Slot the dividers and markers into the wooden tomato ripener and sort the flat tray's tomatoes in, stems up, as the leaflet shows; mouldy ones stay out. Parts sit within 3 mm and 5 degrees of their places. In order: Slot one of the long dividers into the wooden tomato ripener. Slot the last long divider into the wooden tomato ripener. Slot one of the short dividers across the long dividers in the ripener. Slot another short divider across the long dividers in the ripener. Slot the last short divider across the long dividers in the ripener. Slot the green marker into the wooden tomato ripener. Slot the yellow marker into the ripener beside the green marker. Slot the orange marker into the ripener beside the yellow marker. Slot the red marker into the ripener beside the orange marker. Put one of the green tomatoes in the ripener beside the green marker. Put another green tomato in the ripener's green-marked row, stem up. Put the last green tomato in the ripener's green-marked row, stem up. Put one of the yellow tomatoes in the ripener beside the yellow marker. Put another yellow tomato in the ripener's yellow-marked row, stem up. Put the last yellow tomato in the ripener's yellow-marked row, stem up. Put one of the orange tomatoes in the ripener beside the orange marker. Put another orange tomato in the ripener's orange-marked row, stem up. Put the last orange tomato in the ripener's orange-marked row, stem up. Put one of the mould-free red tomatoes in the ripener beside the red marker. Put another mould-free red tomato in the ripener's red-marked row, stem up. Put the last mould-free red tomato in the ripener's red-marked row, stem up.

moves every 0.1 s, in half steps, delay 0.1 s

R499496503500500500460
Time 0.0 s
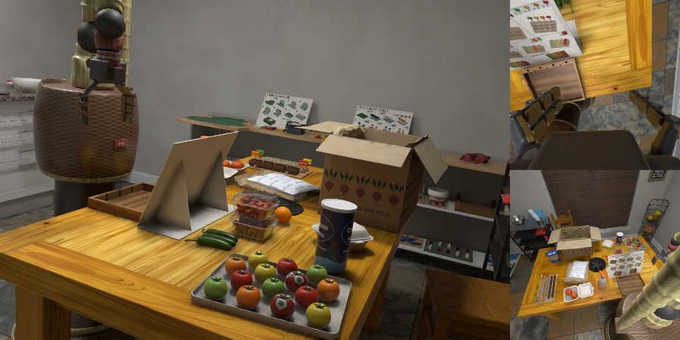C513 R400553583500600500444500417132e373405646

R507496514500500500460
R518498532500500500460
R534498557500498500500
R551496578500498500460
R557496586500498500460
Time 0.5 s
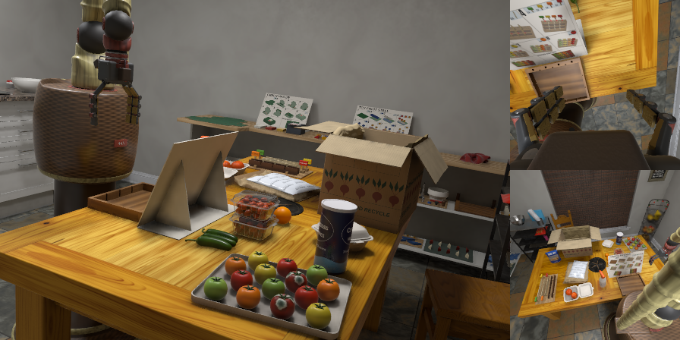C513 R407554593500600500445500417117e376403652

R552496579500498500460
R539496561502498499460
R526496541501498497460
R512498521501498497460
R502498508502500499460
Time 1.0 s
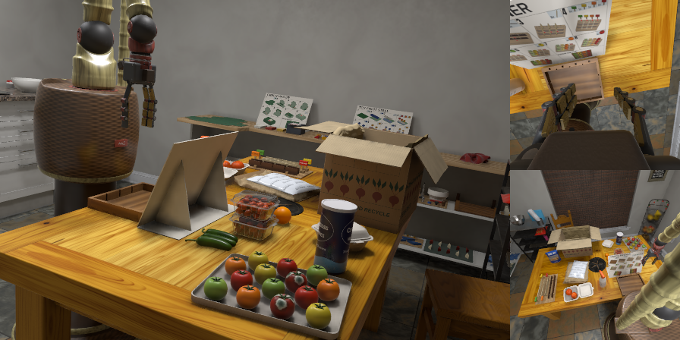C513 R417553607500600499446499416071e380401659

R499496503502500499460
R498496501500500500462
hold
hold
hold
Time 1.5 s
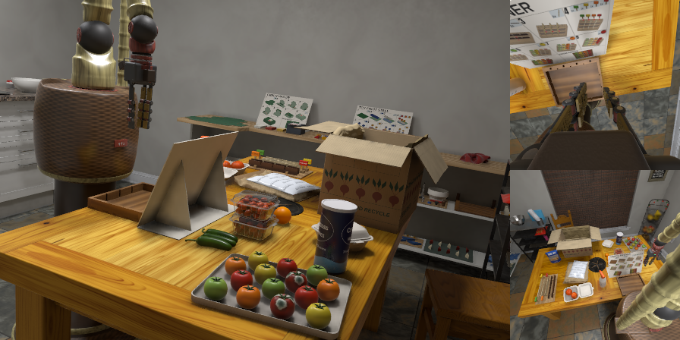C513 R417553607500600499446499416026e380401659

hold
hold
R497494504
hold
hold
hold
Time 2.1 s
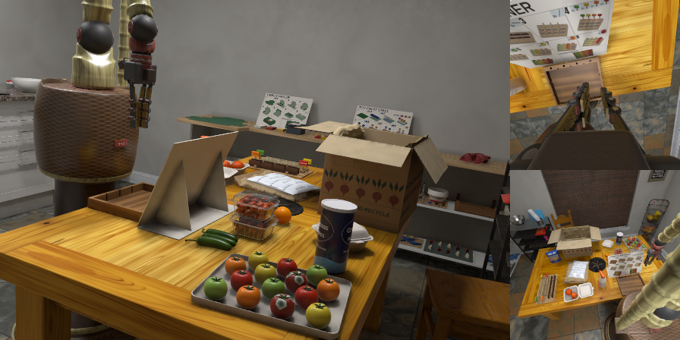C513 R417553608500600499446499416024e379400660

hold
B500502500
B499507500
B497514500
B495521500
B494527500
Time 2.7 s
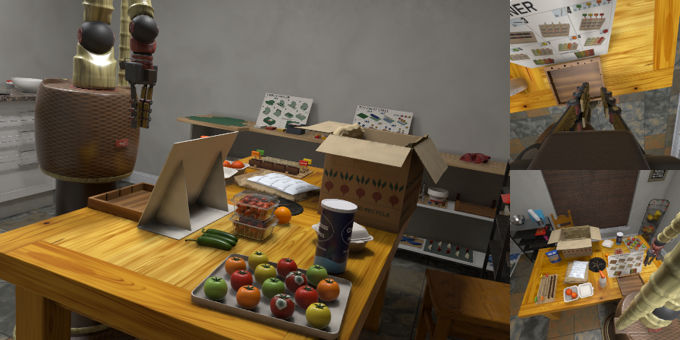C513 R418553611500600500446500416024e382400665

B492534500
B491540501
B490545501
B489549501
B488553500
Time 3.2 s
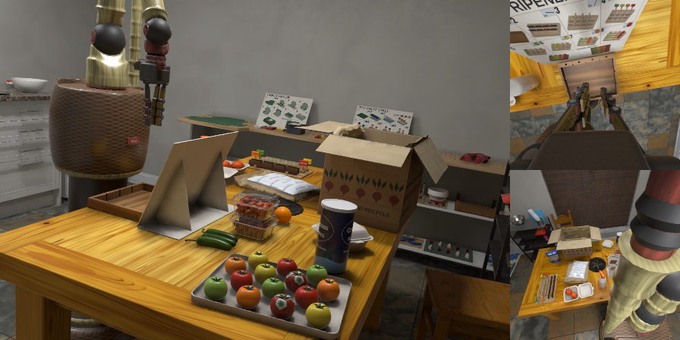C513 R426553631500600500446500416024e390400685

B488556500
B487559500
B487560501
B487560501
B487559501
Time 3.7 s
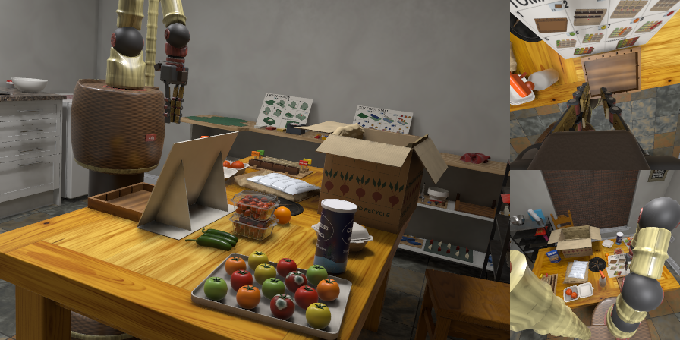C513 R438553660500600499446499416024e401400715

B487558500
B488556500
B488553501
B489549501
B490545500
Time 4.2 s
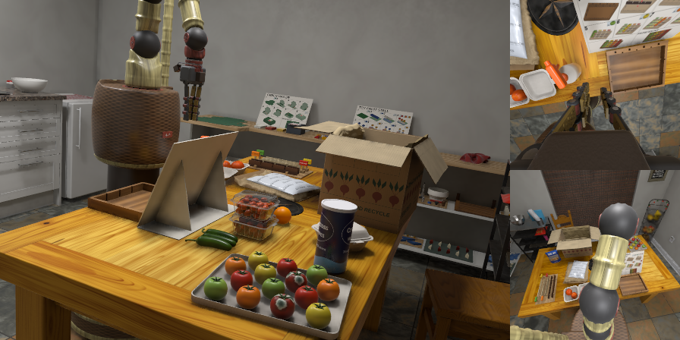C513 R449553689500600499447499416024e412400742

R496498497 B491539500
B493533500
B494527500
B495521500
B497514501
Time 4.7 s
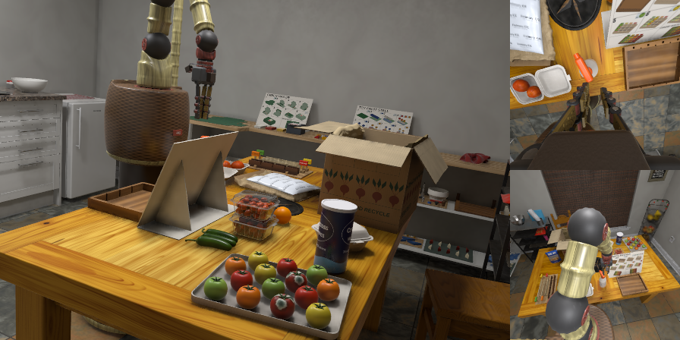C513 R456553706500600499447499416024e418401758

hold
hold
hold
hold
hold
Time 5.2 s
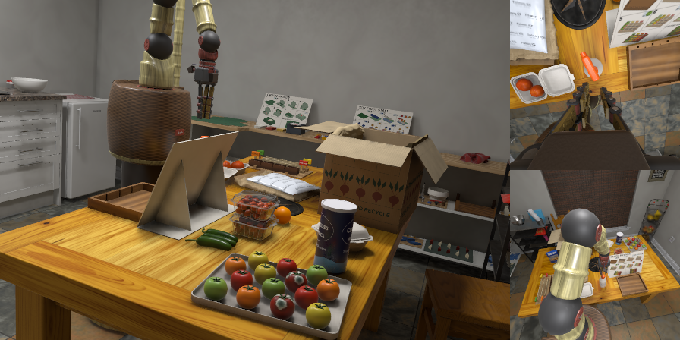C513 R457553708500600500447499415024e419400760

hold
R510502520
R522510536
R538518559500498500500
R550522576
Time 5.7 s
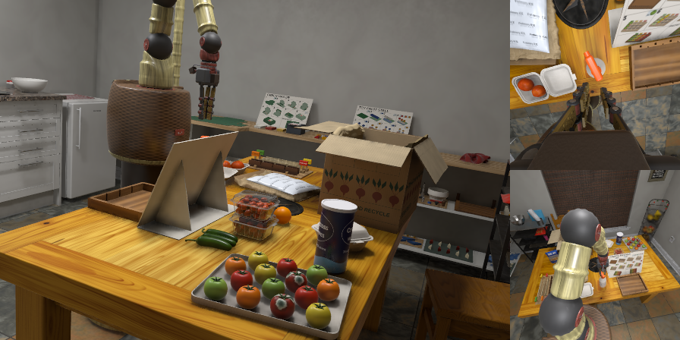C513 R460555713500600499447499415024e422401762

R558526587500496500500
R560528591
R560528591501498497500
R558528592501498497500
R558530592
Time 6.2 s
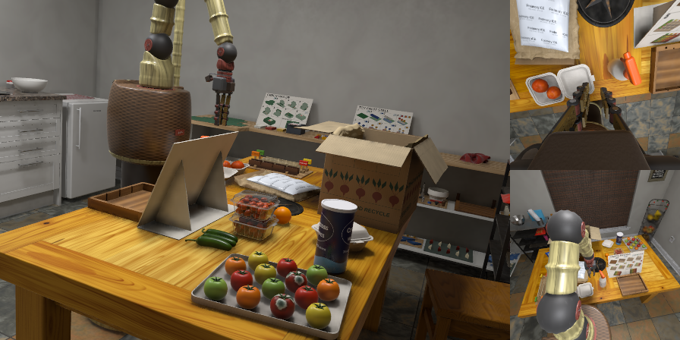C513 R476563735499600499449498414024e434404769

R558530592502498499500
R559528589504496498500
R559528589503496496500
R559530589
R559530589502498499500
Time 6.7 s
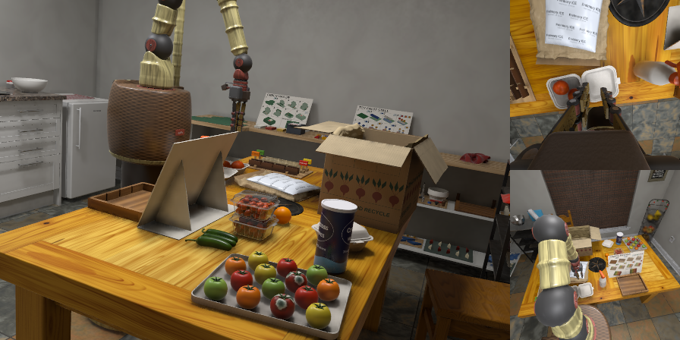C513 R492571759499600499451498413024e448410780

R559528589502496499500
R559528589
R559530589503498496500
R559530589503498496500
R559528589
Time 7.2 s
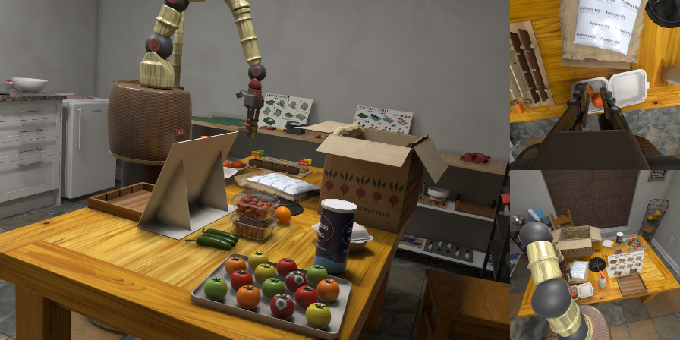C513 R509580783499600499453498412024e461419792

R561528588502498499500
R561528588502496499500
R559528589
R559528589503498496500
R559528589503498496500
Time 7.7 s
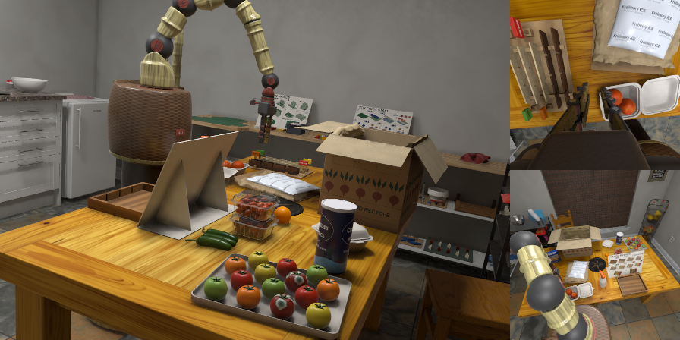C513 R525588807499600499455498411024e472430806

R561528588
R560528587502498499500
R549534574502496499500
R539536557
R523532533
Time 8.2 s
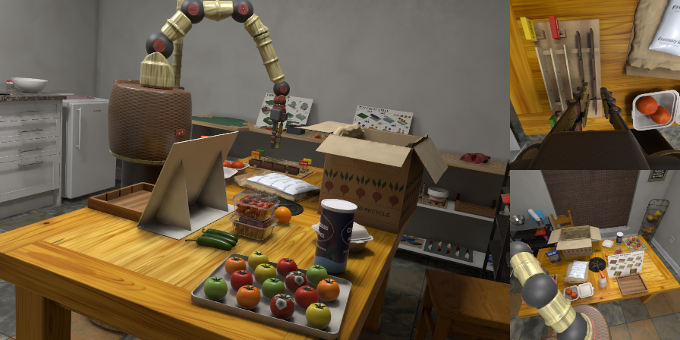C513 R541597829499600499458498409024e480444819

R510524515
hold
R497500499
hold
hold
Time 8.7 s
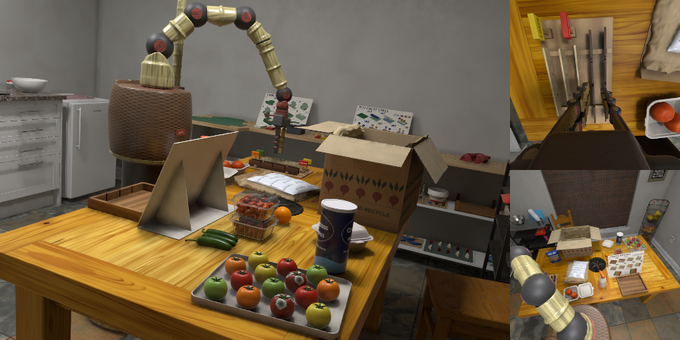C513 R543602832500600500458499409024e482447820

R499512503
R498530505
R496548506
R498556505501500497500
R497556504
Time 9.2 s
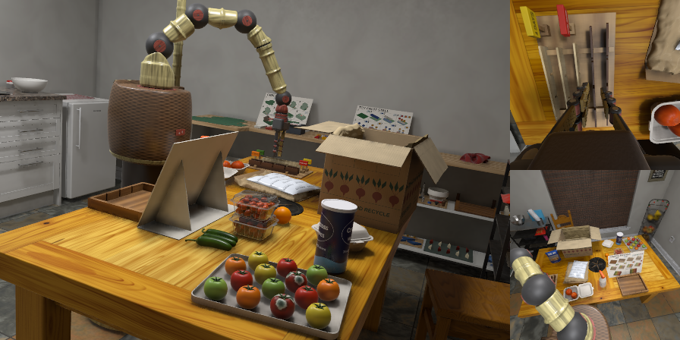C513 R543610834500600500458499409024e485455821

R496550502
R496534500
R495522498
R497508499
hold
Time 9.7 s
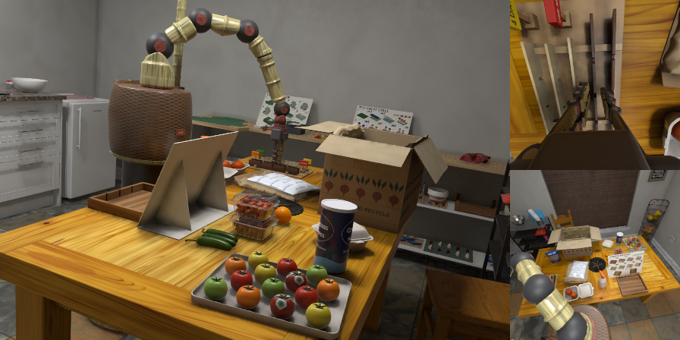C513 R543621834500600500458500409024e487463822

hold
R497496499500500500476
hold
hold
hold
hold
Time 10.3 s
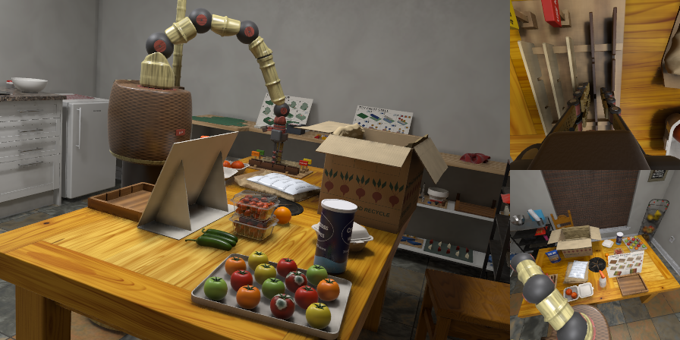C513 R543621834500600500458500409017e487463822

hold
hold
hold
hold
hold
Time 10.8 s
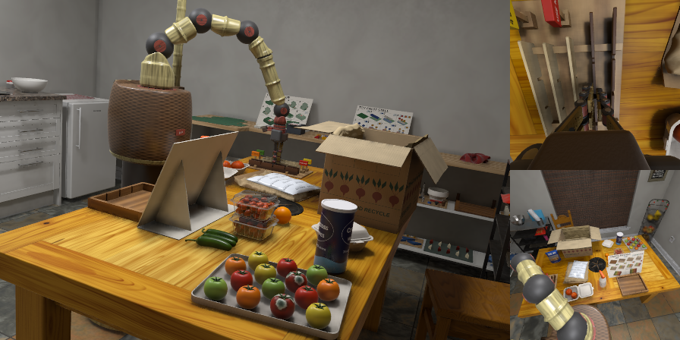C513 R543621834500600500458500409004e487463822

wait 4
R497494499
hold
hold
hold
R497476499
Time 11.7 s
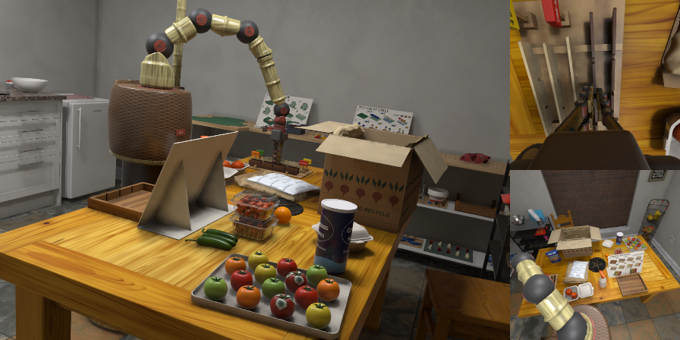C513 R543621834500600500458500409004e487463822

R497454499
R497424499
R495408498
R488398488
R474404475501504502500
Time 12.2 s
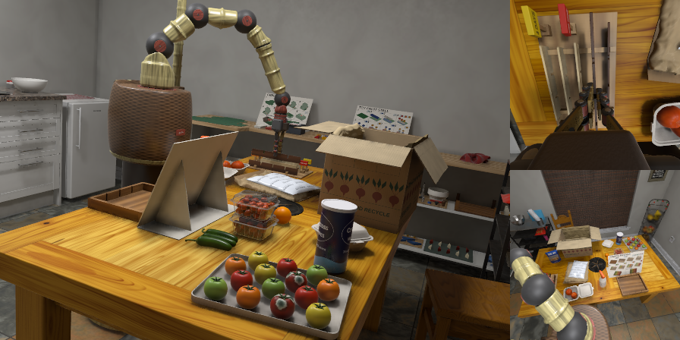C513 R542602833501600500458500409004e481447820

R455420453501512502500
R439438434499518503500
R429450423498520501500
R427454422498520501500
R424456421499520503500
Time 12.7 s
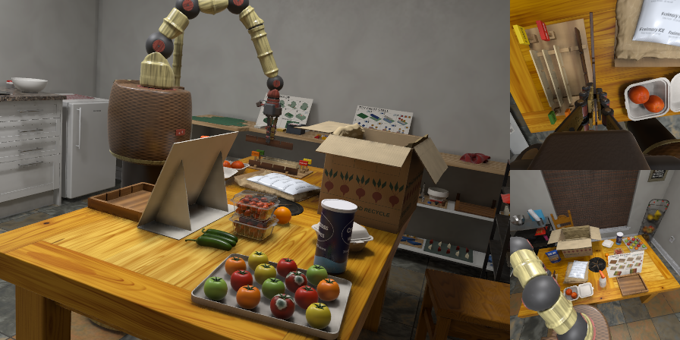C513 R527586816502600500445501417004e470428810

R424456421499520503500
R425456423499520503500
R425456423498520501500
R424456421498520501500
R426456420499520503500
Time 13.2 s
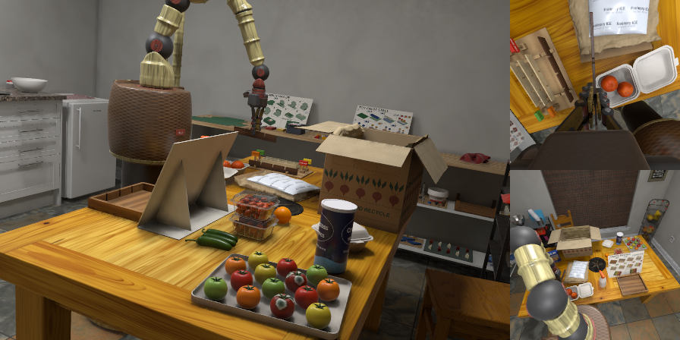C513 R508575796502600500430501428004e455414798

R426458420499522503500
R427460418499522503500
R429462417498520501500
R429464414498520501500
R430468412499520503500
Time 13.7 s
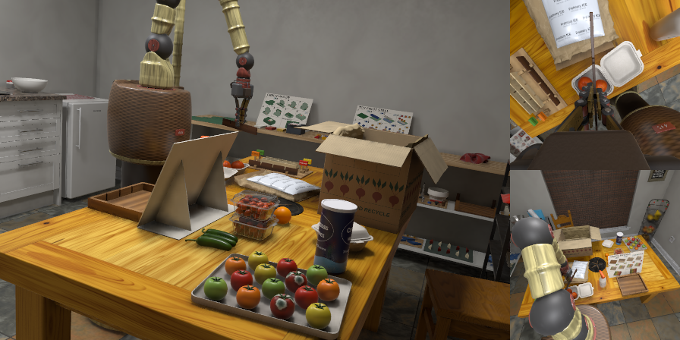C513 R489566774502600501418502443004e439404787

R432472411499520503500
R435476407497520504500
R438478404496520502500
R439480403496520502500
R441484402498520501500
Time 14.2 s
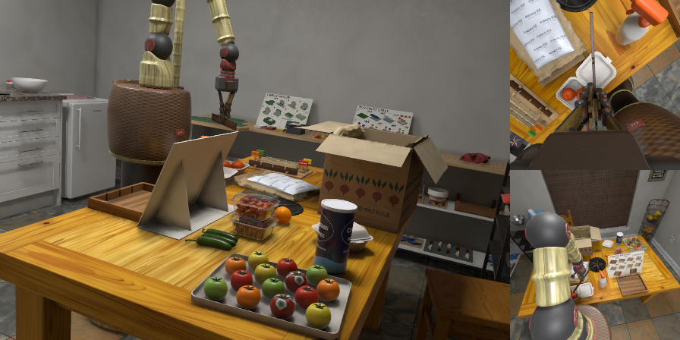C513 R473560750501600501409501459004e427400777

R444488398499522503500
R446492397497522504500
R448494397497520504500
R449496396496520502500
R450498393498520501500
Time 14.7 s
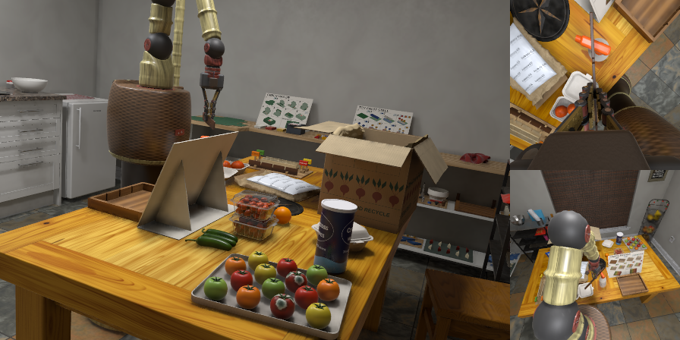C513 R459558723501600501403501477004e420401765

R450498393498520501500
R451498395498520501500
R451498395496520502500
R452502397496520502500
R452504397498520501500
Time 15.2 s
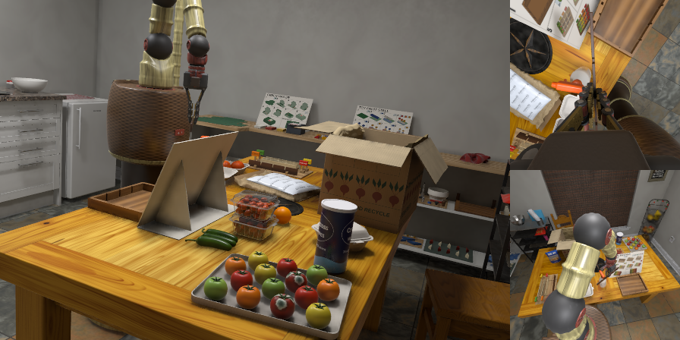C513 R446559695501600501400501495004e416405750

R454510396498520501500
R456518395496520502500
R457528398497522504500
R461536401498522501500
R464546404498520501500
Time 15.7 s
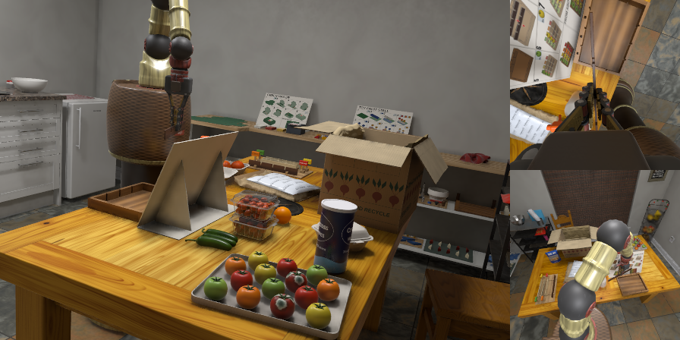C513 R434565668500600501401500514004e412416732

R466554407496520502500
R470562415496520502500
R474570419496520500500
R478580426497520499500
R483586433497520499500
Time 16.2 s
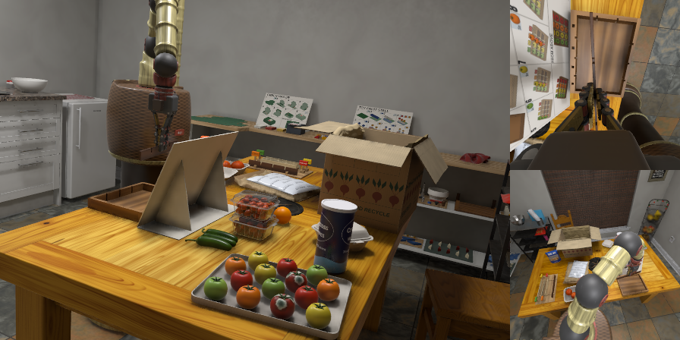C513 R427583645500600501405500532004e410436714

R487588446496518500500
R491584462496514500500
R494578478
R497570488
R498554496
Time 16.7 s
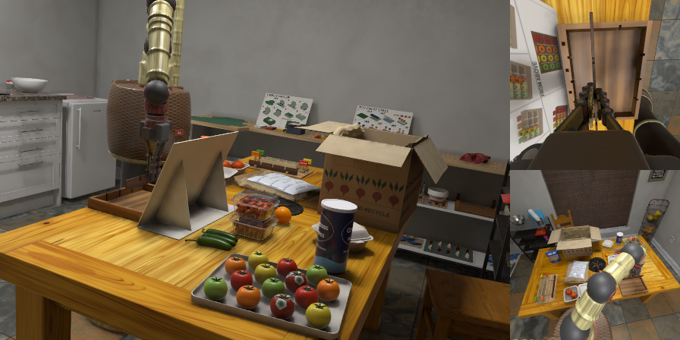C513 R424604635500600501409500541004e409456703

R500534500
R501514502
hold
R499496503
hold
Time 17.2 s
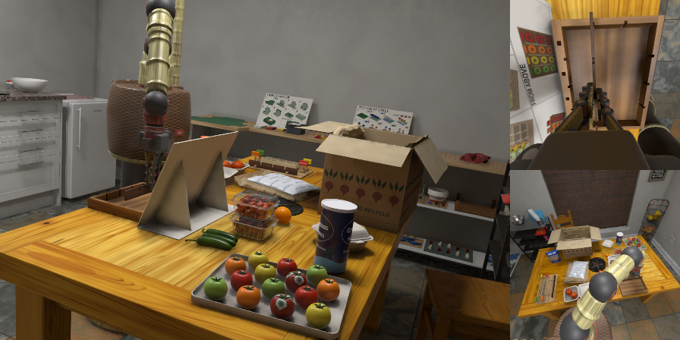C513 R424610635500600500409500541004e410460702

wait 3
R502496504
hold
R500496504
hold
R499496503500502500500
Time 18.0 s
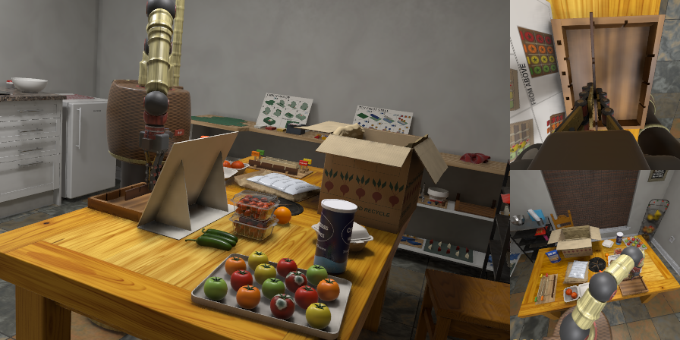C513 R425610635500600500409500541004e410460702

hold
hold
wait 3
R498504501
R497510499
R495510498
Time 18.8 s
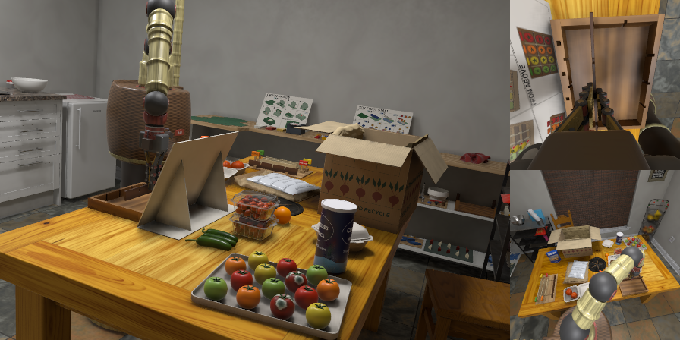C513 R425611635500600500409500542004e410461701

R497506499
R499506503
R500506504
R499506503
R499506503
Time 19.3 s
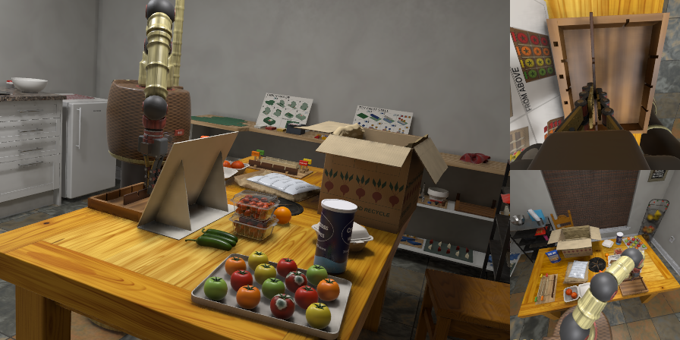C513 R424614635500600500409500542004e410464701

R499508503
R499508503
R499506503
hold
hold
